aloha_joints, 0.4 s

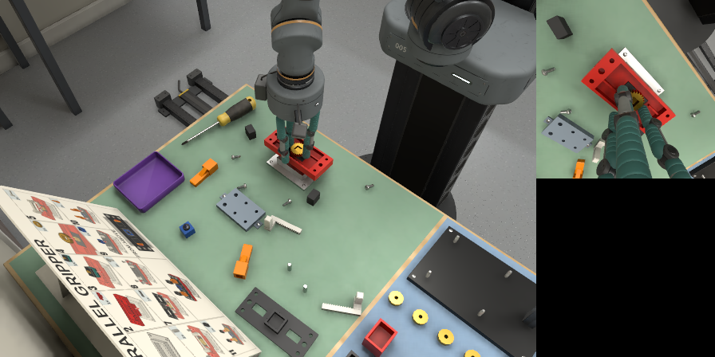R joints -23 61 32 142 3 7 46, 394 -89 68, 1 1 -100, -100 2 -1, 36. Torso joints 749. Base. Camera 840 297 809, -40 -42 -82, -69 72 -3
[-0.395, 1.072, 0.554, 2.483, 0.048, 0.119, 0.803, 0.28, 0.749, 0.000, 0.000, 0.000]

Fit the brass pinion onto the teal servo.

[-0.405, 1.088, 0.577, 2.477, 0.062, 0.100, 0.794, 0.26, 0.749, 0.000, 0.000, 0.000]
